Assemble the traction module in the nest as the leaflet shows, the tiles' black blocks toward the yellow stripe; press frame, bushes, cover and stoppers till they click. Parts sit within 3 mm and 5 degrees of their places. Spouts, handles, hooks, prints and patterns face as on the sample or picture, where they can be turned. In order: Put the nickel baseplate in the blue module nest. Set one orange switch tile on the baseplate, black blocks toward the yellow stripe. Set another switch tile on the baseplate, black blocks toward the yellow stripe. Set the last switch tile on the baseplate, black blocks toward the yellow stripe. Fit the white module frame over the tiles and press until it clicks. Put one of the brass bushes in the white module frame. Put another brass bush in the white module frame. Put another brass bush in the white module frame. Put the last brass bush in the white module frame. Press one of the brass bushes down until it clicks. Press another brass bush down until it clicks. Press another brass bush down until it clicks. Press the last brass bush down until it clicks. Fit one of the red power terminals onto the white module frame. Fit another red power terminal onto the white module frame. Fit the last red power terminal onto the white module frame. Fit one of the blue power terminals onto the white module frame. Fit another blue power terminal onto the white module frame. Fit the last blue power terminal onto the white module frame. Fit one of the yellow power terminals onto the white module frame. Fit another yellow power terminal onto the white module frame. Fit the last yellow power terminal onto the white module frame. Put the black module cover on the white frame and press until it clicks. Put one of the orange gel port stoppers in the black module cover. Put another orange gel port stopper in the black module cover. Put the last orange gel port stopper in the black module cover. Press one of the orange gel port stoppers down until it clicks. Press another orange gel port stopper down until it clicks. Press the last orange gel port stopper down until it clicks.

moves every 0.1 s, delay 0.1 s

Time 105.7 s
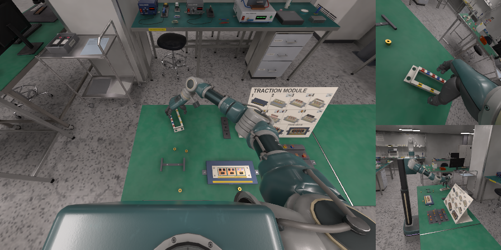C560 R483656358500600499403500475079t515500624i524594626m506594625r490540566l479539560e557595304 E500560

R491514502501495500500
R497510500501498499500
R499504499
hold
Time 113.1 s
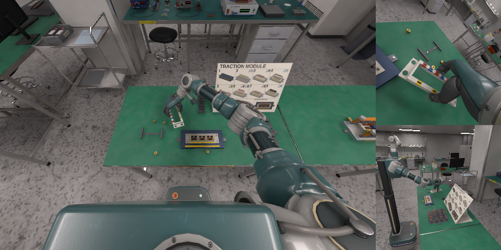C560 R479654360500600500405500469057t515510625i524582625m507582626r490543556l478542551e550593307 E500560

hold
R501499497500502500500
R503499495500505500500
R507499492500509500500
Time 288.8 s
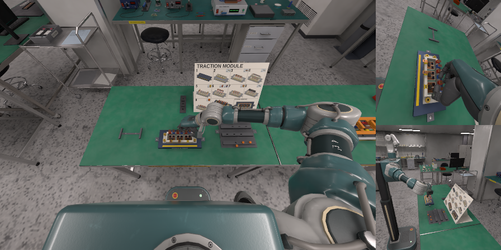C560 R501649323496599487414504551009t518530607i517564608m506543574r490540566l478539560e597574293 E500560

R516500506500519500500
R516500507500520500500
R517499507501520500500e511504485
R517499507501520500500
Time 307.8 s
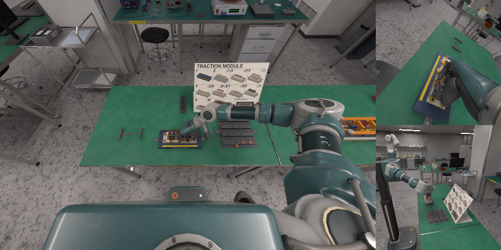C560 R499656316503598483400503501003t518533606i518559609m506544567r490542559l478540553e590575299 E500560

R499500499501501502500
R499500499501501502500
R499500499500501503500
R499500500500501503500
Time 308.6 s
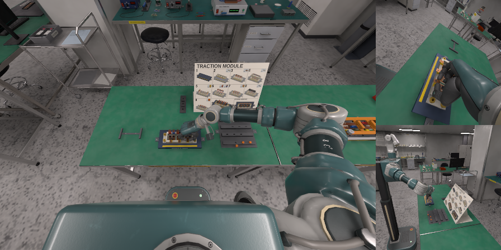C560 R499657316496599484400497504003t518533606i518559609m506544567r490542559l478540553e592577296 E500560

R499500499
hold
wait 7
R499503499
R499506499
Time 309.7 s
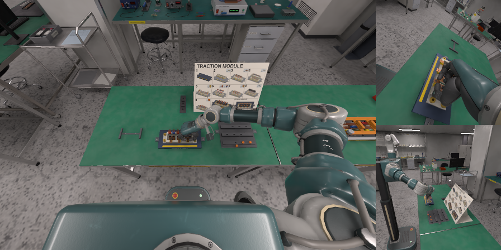C560 R499657317496599484400497504003t518533606i518559609m506544567r490542559l478540553e592577296 E500560

R499507499
R499506499
hold
hold
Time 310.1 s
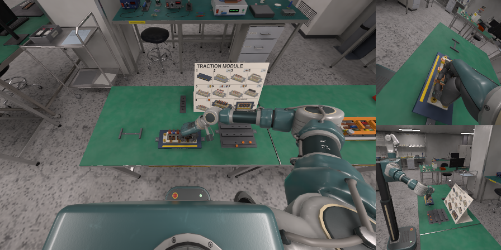C560 R499660317496599484400497504003t518533606i518559609m506544567r490542559l478540553e592579296 E500560

R499500499t500501499i501495497
hold
hold
hold
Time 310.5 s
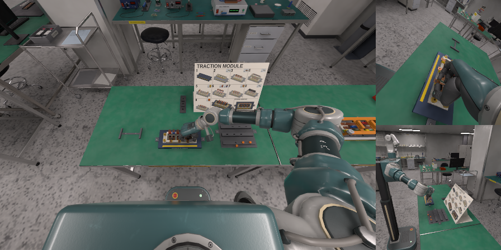C560 R499660317496599484400497504003t518533606i519558608m506544567r490542559l478540553e592579296 E500560

hold
hold
hold
Rt499501499i500497498
Rt500501500i500499499
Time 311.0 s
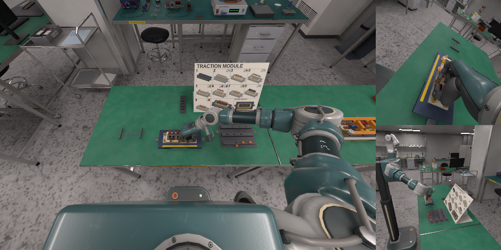C560 R499660317496599484400497504003t518533606i519558608m506544567r490542559l478540553e592579296 E500560

Rt500499500i500501500
hold
Rt500498500i500502500
Rt500497500i499505500m500499503r500499503l500499502
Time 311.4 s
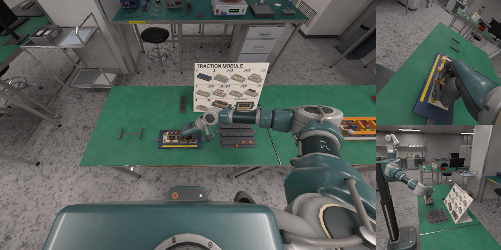C560 R499660317496599484400497504004t518532606i519559608m506544567r490542559l478540553e592579296 E500560

Rt499498500m500499505r500499505l501498503
Rm500500506l501498503
Rr500500504l501499502
Rr500500502l500500502
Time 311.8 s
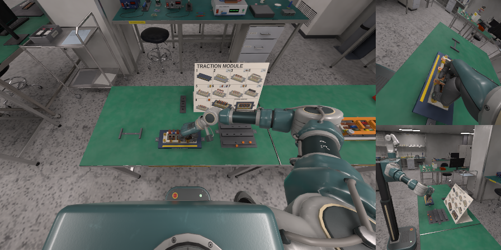C560 R499660317496599484400497504009t517530606i518564608m507544572r490541563l479538557e592579296 E500560

Rm500500501r500500502
hold
Rm500500501l500501501
R499499499
R499491499l500501501
R499482499
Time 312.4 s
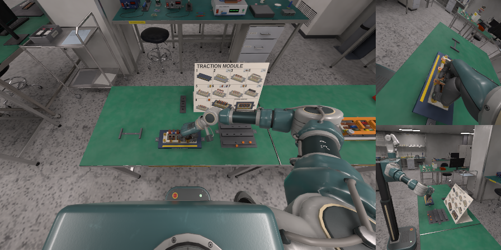C560 R499660316496599484400497504009t517530606i518564608m507544574r490541566l478539559e592579296 E500560

R499476499
R499476498
R499484499
R499493500
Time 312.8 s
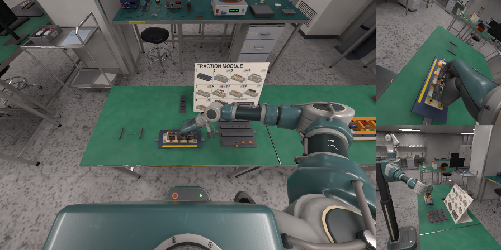C560 R499651316496599484400497504009t517530606i518564608m507544574r490541566l478539559e594575296 E500560

hold
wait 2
Rt501498504i500503505m499500504
Rt501488513i499515514m499502518
Rt500473517i501529516m498522540
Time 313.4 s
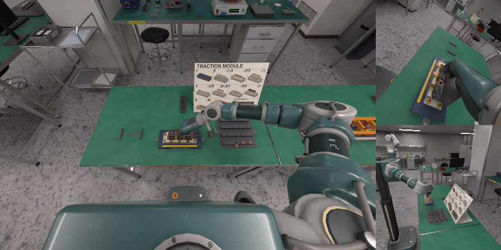C560 R499650317496599484400497504010t517529608i518565610m506544575r490541566l478539559e594574296 E500560

Rt499465511i503532509m500547544
Rt499472503i505521502m501551528
Rt498485499i505509500m502540509
Rt498494499i504505499m501520500
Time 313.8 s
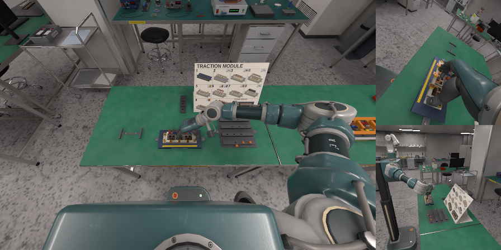C560 R499650317496599484400497504091t517491624i521602625m506592626r490541566l478539559e594574296 E500560

hold
Rm500503500
R498499500500501500500t500508501i500497500m500496500
R495499504500504500500t500512501i500491500m500490500e498497503
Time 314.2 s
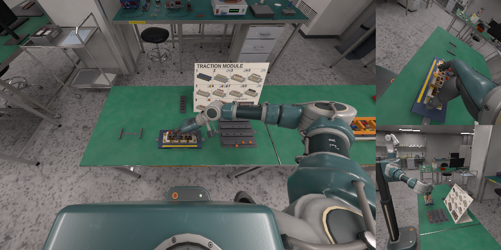C560 R499650317496599484400497504096t515488623i524604625m506606625r490541566l478539559e594574296 E500560

R491499510501507500500t500513501i500489500m500488500e494497506
R486499519502512500500t500512500i500492499m500488500e491496509
R482499525502516499500t500506500m500494500
R479498529502518499500t500504500i500495500m500495500
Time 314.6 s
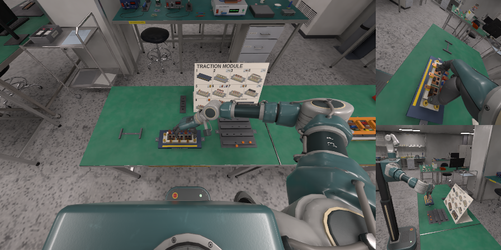C560 R496650321494599486401496513075t515503624i524592625m506593625r490541566l478539559e592573298 E500560

R478498530502519499500t500502500i500499500m500499500
R478498530502520499500t500511500i500496500m500496500r500500499l501500499
R478498530502520499500t500501500m500497500r500499500l501500500
R479498531502520499500t500507500i500495500m500495500r500500499
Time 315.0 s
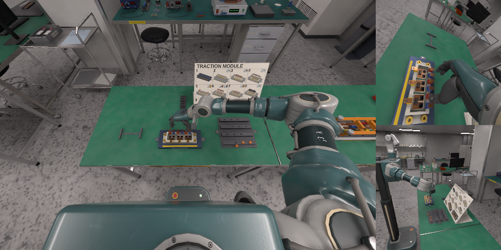C560 R487650333493599489408498539064t515509624i524589625m506588625r490541566l479539559e585573303 E500560

R481499531502520498500t500495500i500499500m500499500r500500501
R485498530502520498500m500501500
R489498530502520498500
R494498531502520499500e483508505
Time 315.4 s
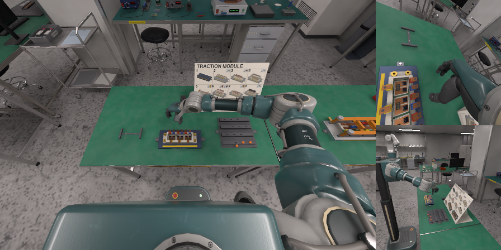C560 R480649348493600494424499565063t515508625i524586625m506586625r490540566l479539559e575579307 E500560

R497499531502520498500e483506505
R501499531502520498500e484505505
R504499531501520498500
R508500531501519498500
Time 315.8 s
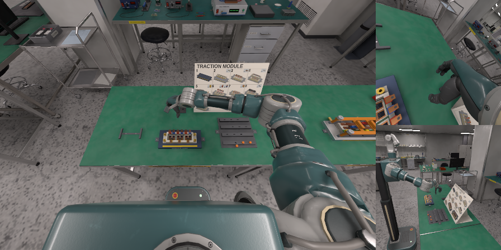C560 R480649361494600498446499584064t515507624i524586625m506586625r490540566l479539559e568581309 E500560

R510500530501519498500
R512500530501519498500
R512501530501519498500
R512503529500518497500
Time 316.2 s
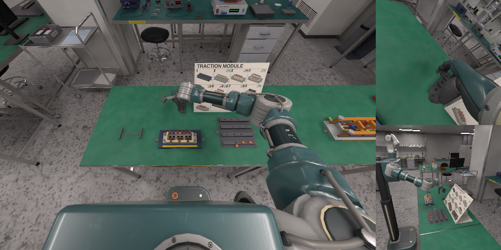C560 R483649373496600499467499594064t515507624i524586625m506586625r490540566l479539559e564582309 E500560

R511506526500517497500e479500505
R509510524501515498500e479501504
R508515521501513498500
R505519514500509499500
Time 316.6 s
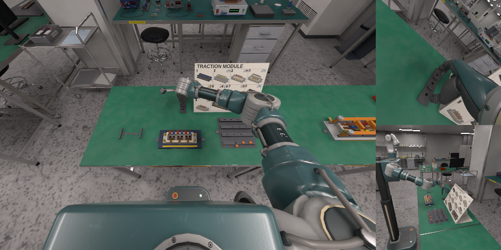C560 R489652384499600500491500600064t515507624i524586625m506586625r490540566l479539559e556583311 E500560

R502518507500505500500
R500511501
R500504499
hold
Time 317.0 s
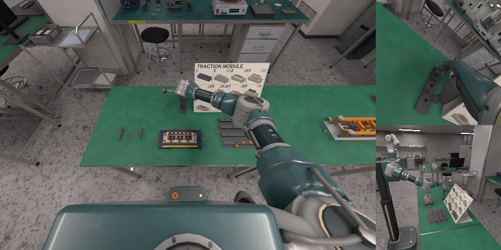C560 R490659388499600499499501600064t515507624i524586625m506586625r490540566l479539559e551586311 E500560

hold
R499499499
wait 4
R501504499501501499500
R503509499
R502512499500501499500
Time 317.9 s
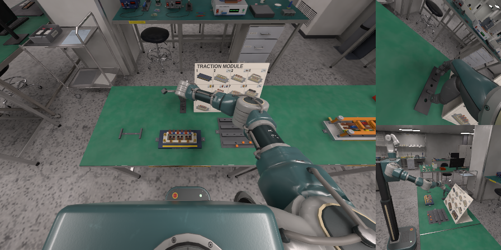C560 R491660388500600500500500600064t515507624i524586625m506586625r490540566l479539559e551587310 E500560

R501511499500501500500
R500510499
R500508499
R500504499
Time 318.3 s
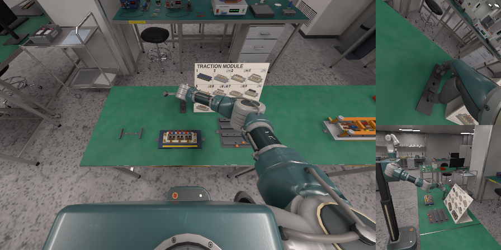C560 R492665389500600500501500600064t515507624i524586625m506586625r490540566l479539559e549589309 E500560

hold
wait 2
Rt500505500i500495500m500495500
hold
Rt500505500i500495500m500495500
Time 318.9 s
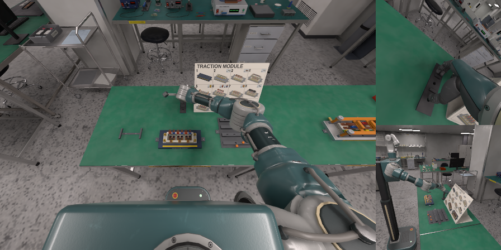C560 R492665389500600500501500600059t515510625i524583625m506584625r490540566l479539559e549589309 E500560

Rt500504500i500495500m500495500
Rt500504500i500495500m500495500
Rt500499500i501500500m500499500
Rt500504500i500499500m500499500r500500499
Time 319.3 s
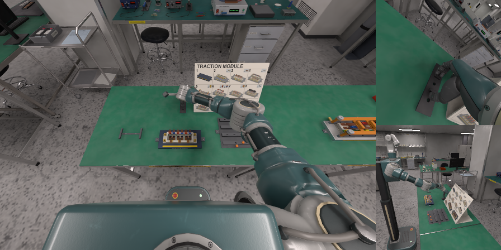C560 R492665389500600500501500600052t515512625i524579625m506579625r490540566l479539559e549589309 E500560

Rt500508499i500498499m500498499r500500497l500500497
R499500499
Rt500508499i499496500m500496499r500500497
Ri499495500r500500497l500500498
Rr500500497l500500498
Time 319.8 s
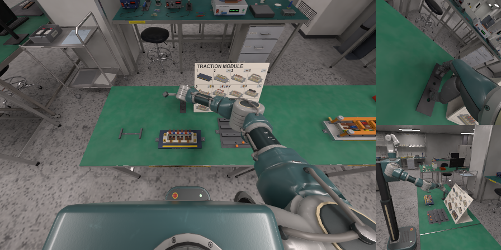C560 R492665389500600500501500600051t515514624i524579625m506579625r490540563l479539557e549589309 E500560

Rr500500497l500501498
R499497499
R499492499r500501498l500501498
R499483499
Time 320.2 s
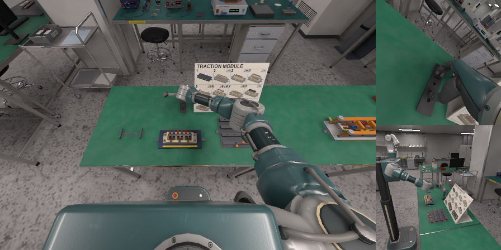C560 R492665389500600500501500600051t515513624i523579625m506579625r491540560l479540554e549589309 E500560

R500474499e508487506
R500467496500498500500i500496500r499501499e514483506
R499465490500494499500
R499470484500490499500
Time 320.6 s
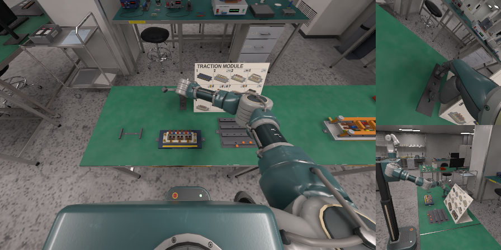C560 R492654388500600500499500600051t515513624i524579625m506579625r490541558l478541553e553585311 E500560

R498478479500487500500
R498486476500484500500
R497490474500483500500
R497494474500482500500
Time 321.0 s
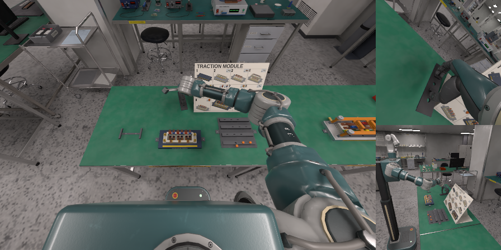C560 R491646380501600501480499598051t515513624i524579626m506579625r490542558l478541553e563581310 E500560

R497497473499482500500e520494495
R498499472499481500500e519493495
R498500472500481500500e517494495
R497500472500481500500
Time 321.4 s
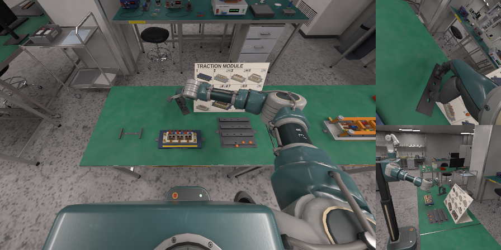C560 R490645369500600501455500589051t515513624i524579626m506579625r490542558l478541553e572578308 E500560

R497500472500481500500
R497499472499481500500
R498500472499482500500
R497499473500482500500
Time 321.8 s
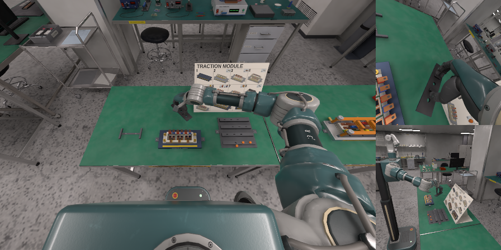C560 R489645357500600501431500572051t515513624i524579626m506579625r490542558l478541553e579576306 E500560

R497500474500483500500
R498500475500484500500
R498500476500484500500e506490500
R498500477500484500500
